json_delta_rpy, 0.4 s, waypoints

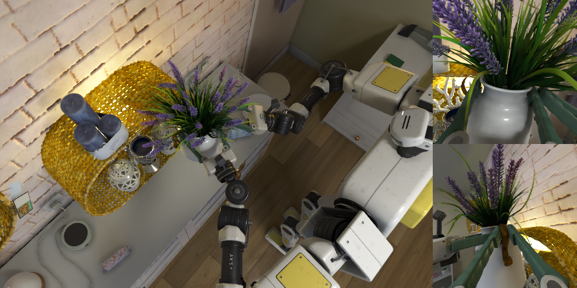R 554 243 1380, 58 71 41, 78 -63 -1, 13. L 578 329 1377, 96 -27 4, -27 -96 0, 111. Camera 253 629 2285, 25 -30 -92, -71 -70 4

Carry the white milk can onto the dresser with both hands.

{"right": {"position": {"x": -15.8, "y": -3.3, "z": -160.0}, "rotation": {"roll": 0.5, "pitch": -0.6, "yaw": 0.6}, "grip": 0.00}, "left": {"position": {"x": -20.3, "y": -1.1, "z": -158.8}, "rotation": {"roll": -0.6, "pitch": -0.3, "yaw": -0.4}, "grip": 0.74}}
